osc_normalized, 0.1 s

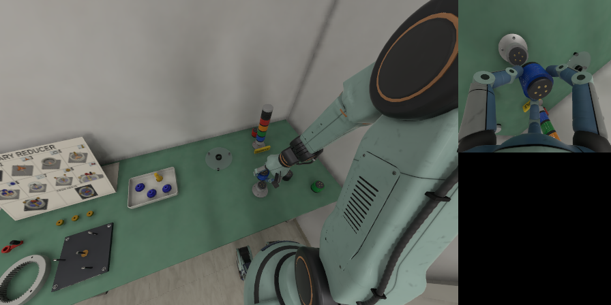R 339 -7 138, 18 32 -93, 83 47 32, 45, tips 0 -30 145, 26 15 145, -27 16 146. Base. Camera 44 198 748, 58 -10 -81, -17 -99 0

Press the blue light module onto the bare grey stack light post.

[-0.025, 0.000, -0.031, 0.000, 0.000, 0.000, 0.58, 0.000, 0.000, 0.000, 0.000, 0.000, 0.000, 0.000, 0.000, 0.000, 0.000, 0.000, 0.000]
